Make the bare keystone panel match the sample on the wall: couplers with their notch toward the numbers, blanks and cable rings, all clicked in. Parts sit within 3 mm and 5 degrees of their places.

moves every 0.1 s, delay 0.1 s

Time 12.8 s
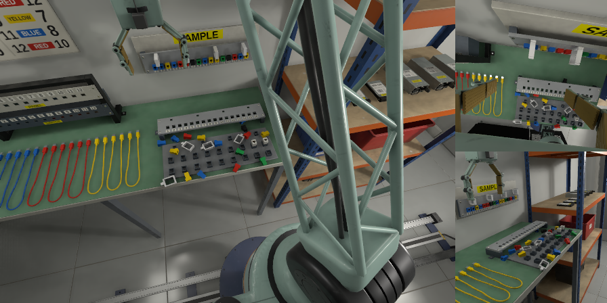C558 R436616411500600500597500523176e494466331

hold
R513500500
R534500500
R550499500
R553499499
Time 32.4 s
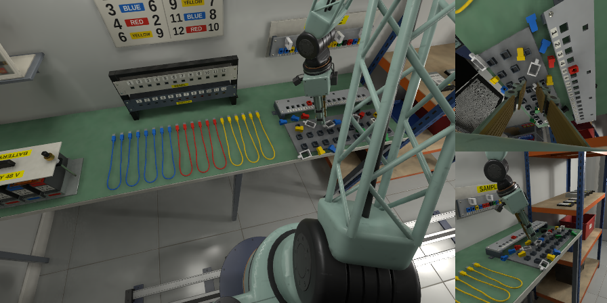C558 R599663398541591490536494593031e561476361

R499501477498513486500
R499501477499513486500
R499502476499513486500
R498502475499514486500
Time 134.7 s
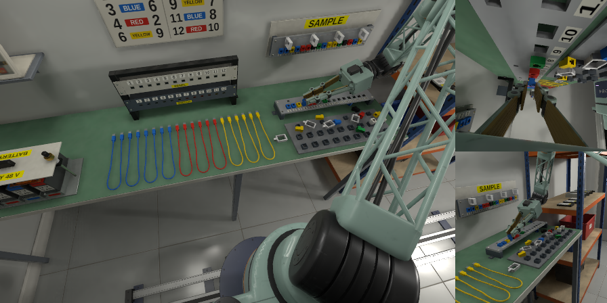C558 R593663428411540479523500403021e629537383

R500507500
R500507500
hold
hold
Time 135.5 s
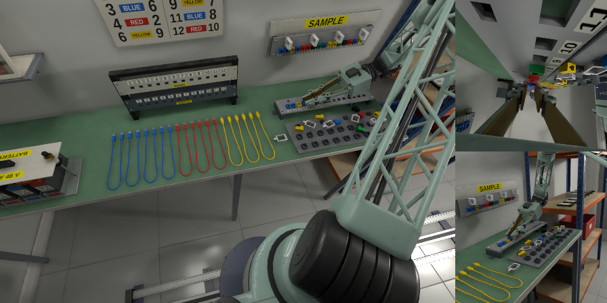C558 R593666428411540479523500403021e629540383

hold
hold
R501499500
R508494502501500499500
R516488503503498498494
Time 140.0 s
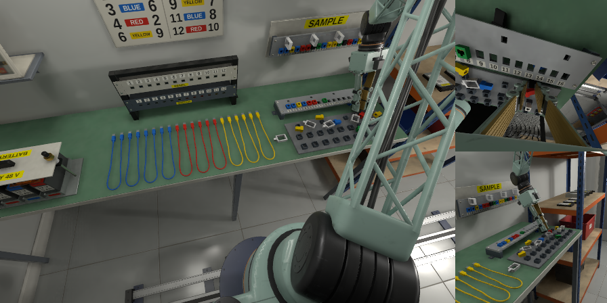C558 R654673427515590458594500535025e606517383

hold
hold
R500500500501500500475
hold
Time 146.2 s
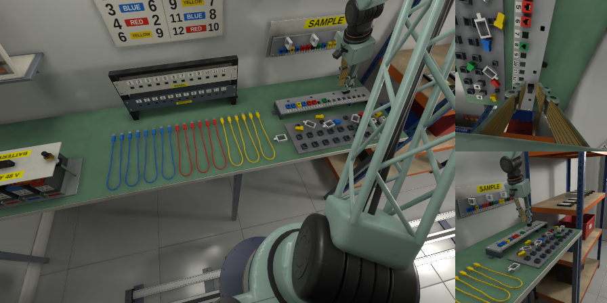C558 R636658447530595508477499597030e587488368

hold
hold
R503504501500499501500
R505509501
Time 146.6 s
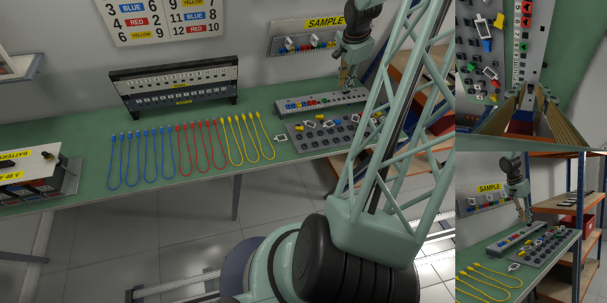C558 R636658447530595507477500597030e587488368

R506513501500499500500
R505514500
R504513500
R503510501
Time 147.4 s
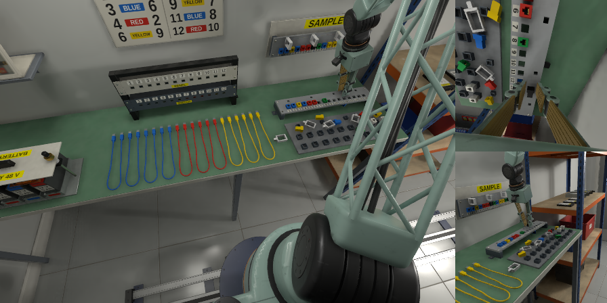C558 R639666448530595507476500597030e590493372

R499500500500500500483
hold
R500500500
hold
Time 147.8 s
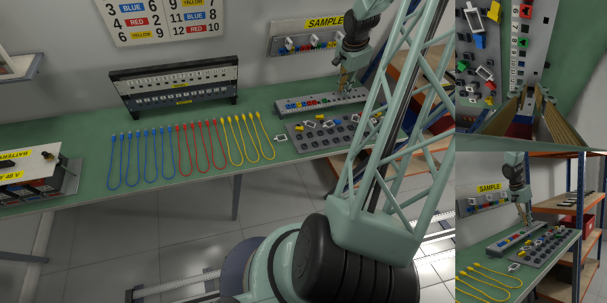C558 R639666448530595507476500597021e590493372

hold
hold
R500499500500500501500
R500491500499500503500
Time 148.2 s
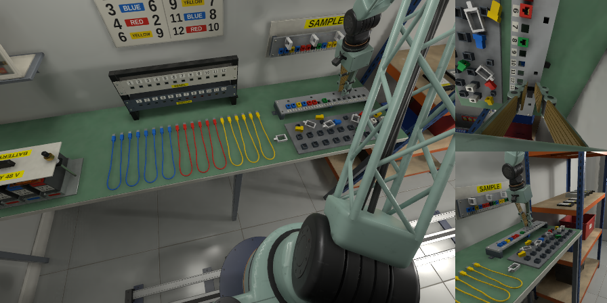C558 R639666448530595507476500597021e590493372

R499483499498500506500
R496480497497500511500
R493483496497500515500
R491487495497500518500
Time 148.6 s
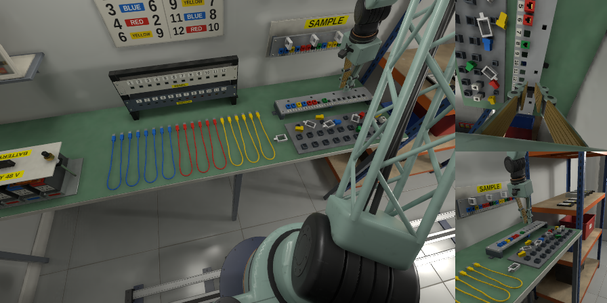C558 R638660447520598504476501597021e592491369

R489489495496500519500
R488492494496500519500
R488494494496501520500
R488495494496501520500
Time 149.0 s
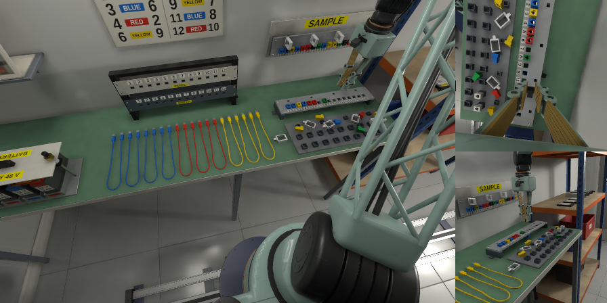C558 R633655444495600498476500597021e599491366

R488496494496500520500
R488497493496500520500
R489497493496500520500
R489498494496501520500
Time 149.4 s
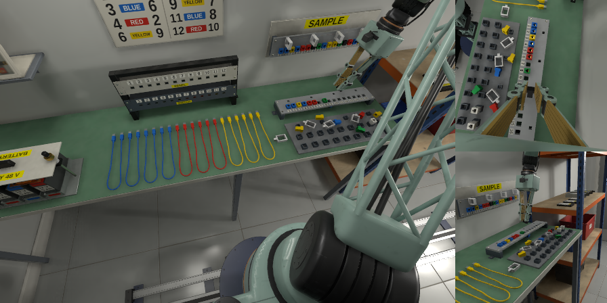C558 R628653441469595492476500597021e609497367

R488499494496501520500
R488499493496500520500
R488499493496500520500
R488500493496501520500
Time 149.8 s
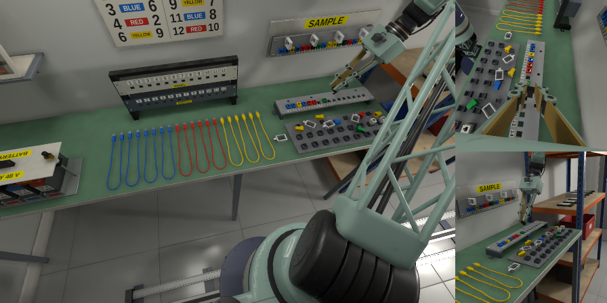C558 R623652439445583487476499597021e619508370

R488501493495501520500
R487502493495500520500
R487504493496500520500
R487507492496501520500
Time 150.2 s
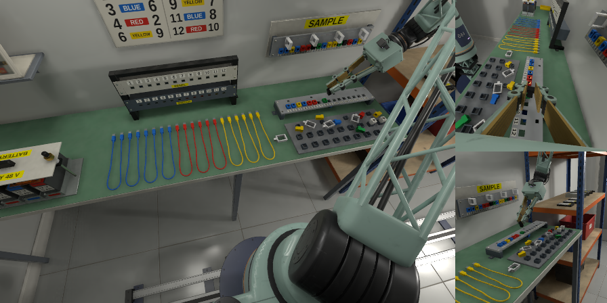C558 R617653436426565482477500597021e628521374

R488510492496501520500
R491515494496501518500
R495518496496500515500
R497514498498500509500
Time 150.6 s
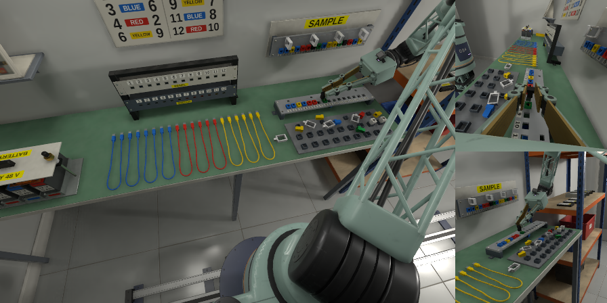C558 R613657433412543480478500597021e636538378

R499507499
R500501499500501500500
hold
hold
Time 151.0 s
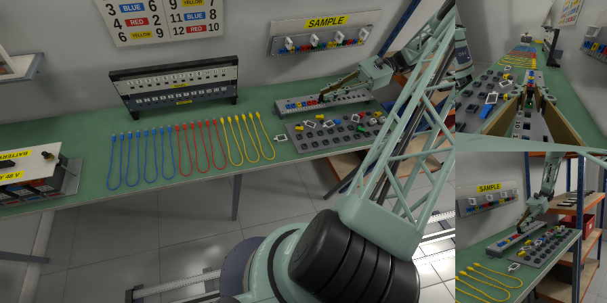C558 R613660433410538480478500598021e639547380

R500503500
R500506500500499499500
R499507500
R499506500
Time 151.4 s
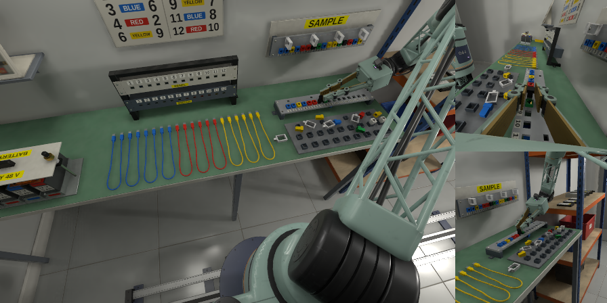C558 R613661432410538479477500597021e639547380

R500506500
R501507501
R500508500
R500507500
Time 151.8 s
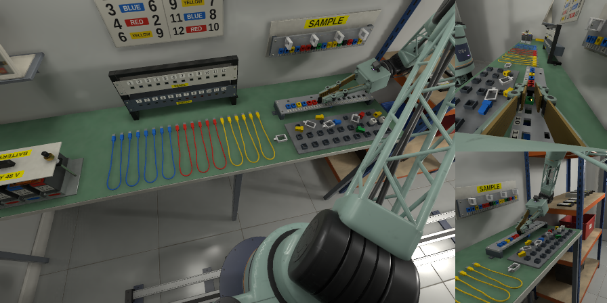C558 R613664433410539479477500597021e639549381

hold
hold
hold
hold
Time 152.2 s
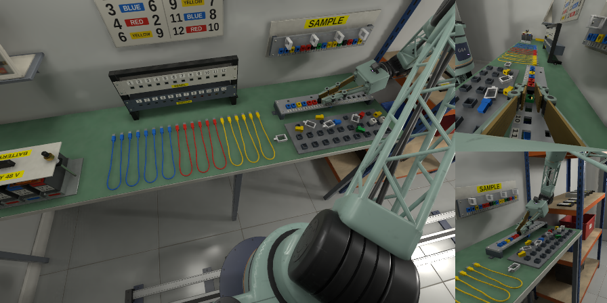C558 R613666433410539479477500597021e639551381

R500501500500500500510
hold
hold
hold
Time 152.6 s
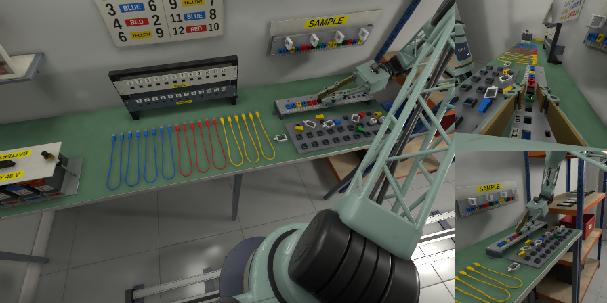C558 R613666433410539479477500597031e639551381

R500499500
R506495501499501500500
R513489503497503499495
R517488505495507495500
R514490507492510492500
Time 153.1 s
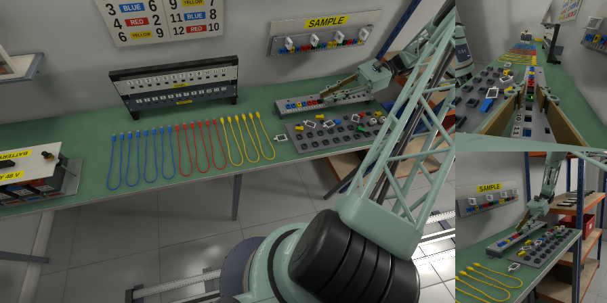C558 R615664433410539480479502598031e640550380

R511491507490512491500
R510494508489513490500
R509494508490513489500
R507496509490513489500
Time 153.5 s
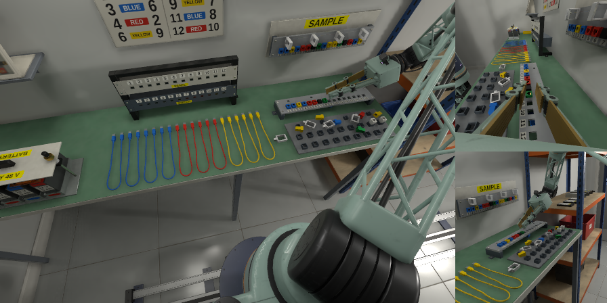C558 R620660436413547489497518598026e641541376

R506496509490513489500
R505497509490512489500
R504497510490512489500
R504498510490513489500
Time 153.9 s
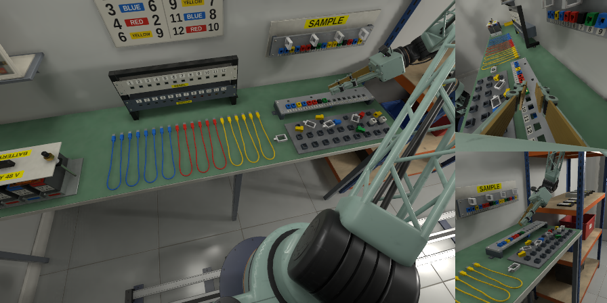C558 R623658440419559497519531593026e638530373

R504498510490513489500
R504498510490513490500
R503499510489513490500
R503499509490512489500
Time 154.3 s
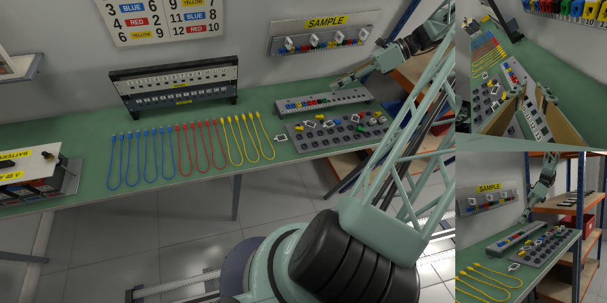C558 R625658445429570501542541581026e633521371

R502498510490512489500
R503500510489513489500
R503502511490513489500
R503502510490512489500
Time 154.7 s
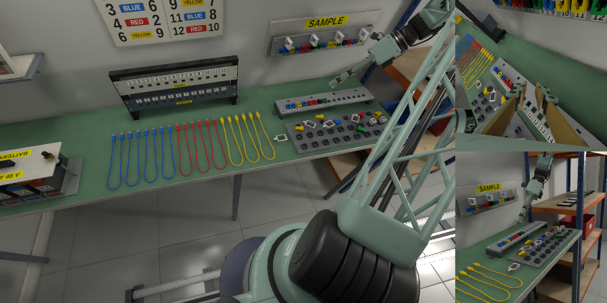C558 R626658449440580502562545564026e626515371

R503504510490512489500
R503506510490513490500
R502508509489513490500
R503511508489512489500
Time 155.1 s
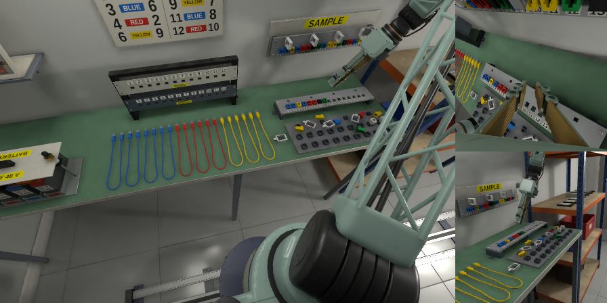C558 R627659453453588499579543544026e620513374

R501515506491511490500
R500517503492510491500
R500513501495506494500
hold
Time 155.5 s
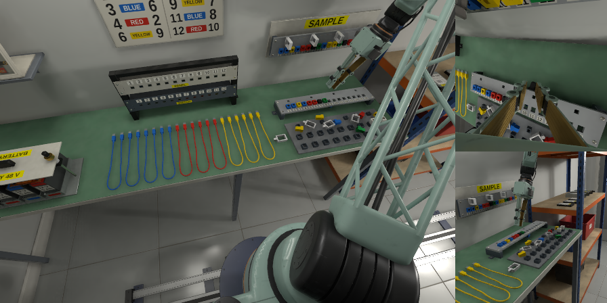C558 R628665456464593493590536523026e614515379

hold
hold
R498505501
R496509500501500500500
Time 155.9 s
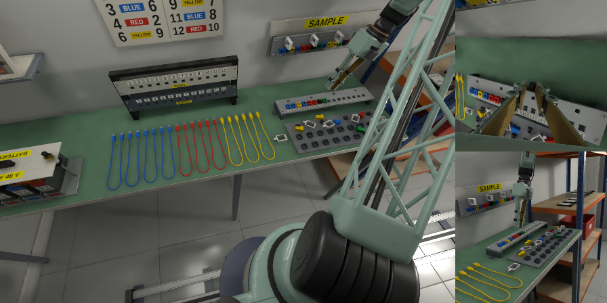C558 R628666456466594492592535521026e613515379

R497515500
R499516500
R500515501
R500512500
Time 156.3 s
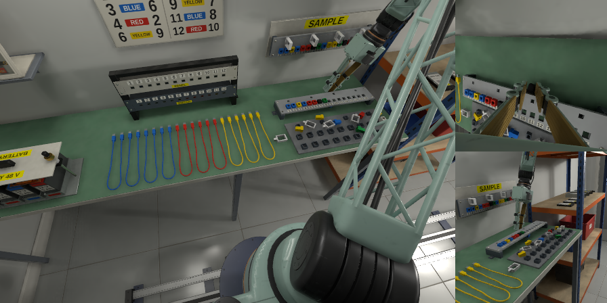C558 R627672456466594492591534521026e613518381

R500508499
R500506500
R499502502502500500500
R498502505504500500500
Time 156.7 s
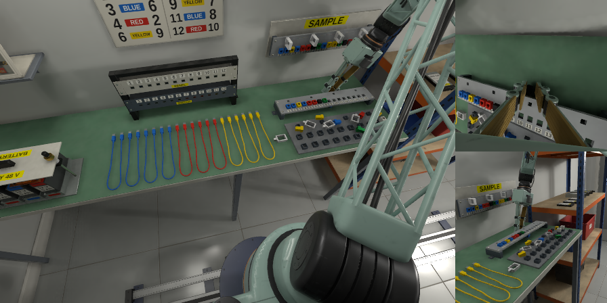C558 R627675456466594492591535521026e614520382

R498502509506500501500
R497502512507500501500
R497502513509500502500
R497501514510501502500
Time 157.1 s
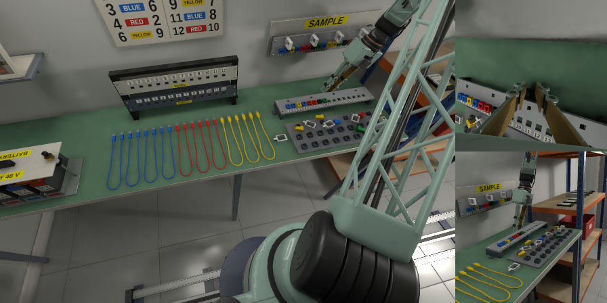C558 R626675459465594498591535524026e614519381

R498502511508501501500
R499499508506500501500
R499494504504500500500
R500489501
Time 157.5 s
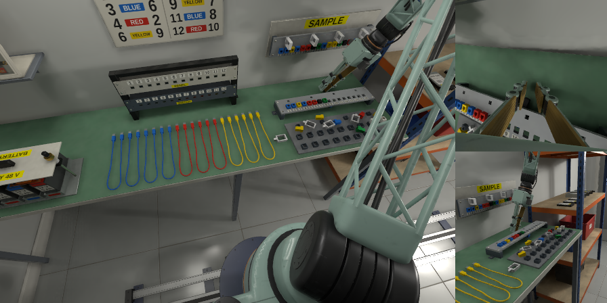C558 R625675464463592508590534527026e616518379

R499479500
R501474501
R500481500500500501500
hold
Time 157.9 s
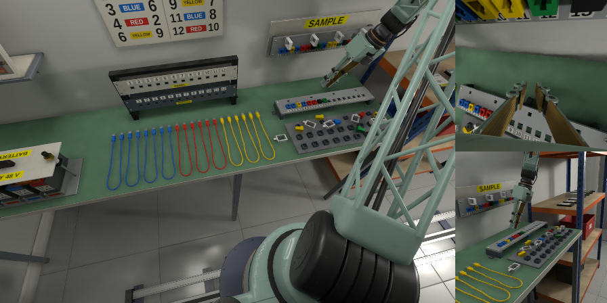C558 R625667464463592510590533528026e614512377

hold
hold
hold
R500491498501504502540
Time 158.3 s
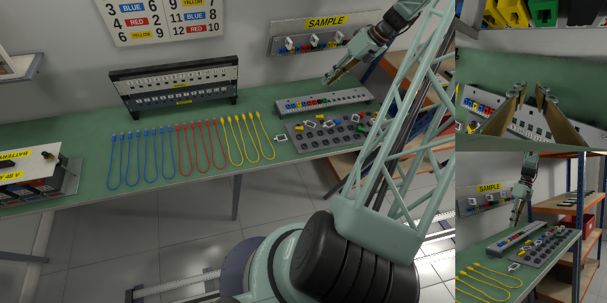C558 R625666464462592510590534528026e614512376

R500483495502508505540
R501481492503512507540
R501487490503514509540
R501489489503515510540
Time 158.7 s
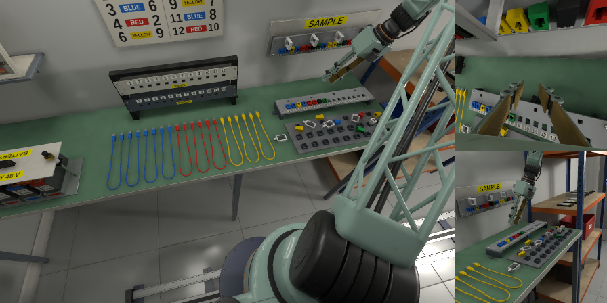C558 R625661462459590517591538519052e616507371

R501489489503515510540
R501491490503515510540
R501491490503514510540
R501492490504514510540
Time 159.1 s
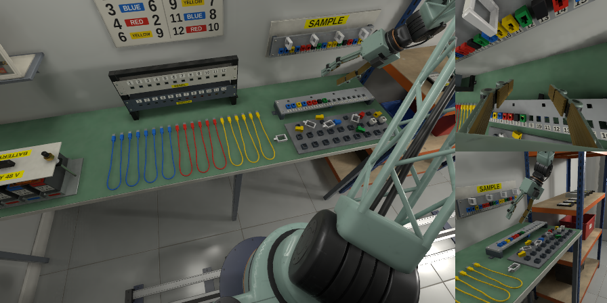C558 R625656458453582531587550500109e621501364

R501492491504515510540
R501492491503515510538
R501493491503514510500
R500494491503514510500
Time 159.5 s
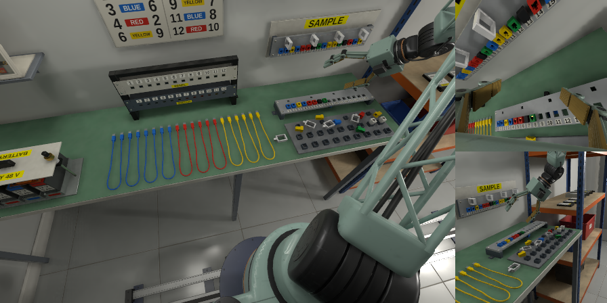C558 R626652454450573546577562484166e625497357

R501493491504515510500
R501492492504515510500
R501493491503514509500
R501493490503514509500
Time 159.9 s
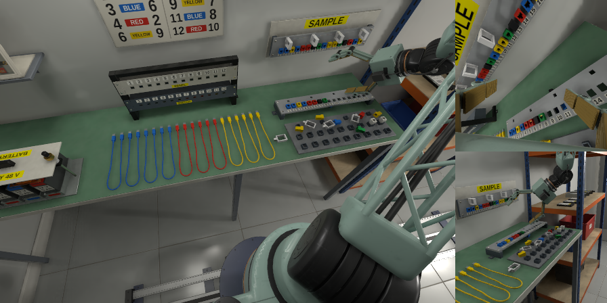C558 R626649450453564561562573472176e628494352

R500493491503515510500
R501493490504515510500
R501493490504514509500
R501492490503514509500
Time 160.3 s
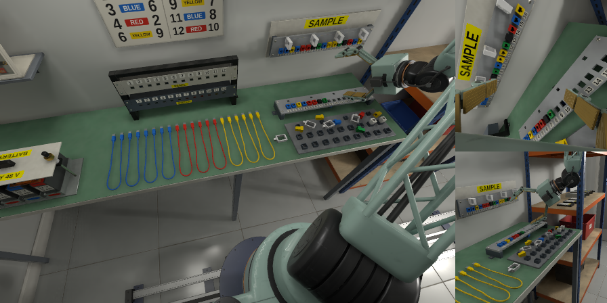C558 R627646446460554574544582463176e630492348

R501492489503514510500
R501492487504515509500
R502494486504514509500
R501500487503512508500
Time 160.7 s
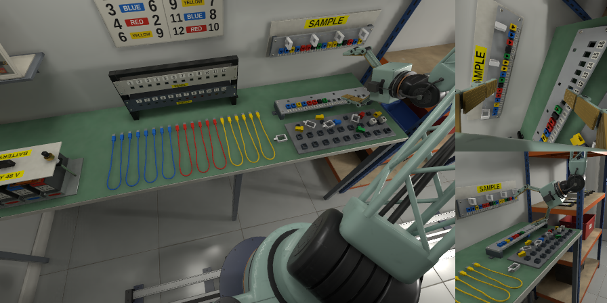C558 R627643441471546584523589460176e630491346

R502506490502509506500
R501506495501505503500
hold
hold
